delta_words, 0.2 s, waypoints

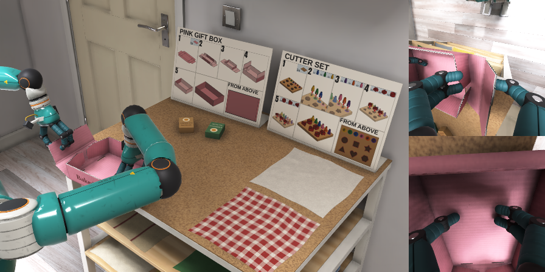R -217 884 1157, -8 100 5, -55 -1 -83, 59, tips 0 -38 137, 12 38 138, -12 38 139. L -458 818 1237, 30 93 -20, -79 36 50, 45, tips 0 32 130, 12 -30 131, -12 -30 130. Base. Camera 897, 0 53 85, 100 0 0

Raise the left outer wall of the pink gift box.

R down 13 tipaway 0 open 2t500500501i500501503m500500500 L right 3 up 1 cw 1 close 3t500496498i500500499m500500500 B500500500
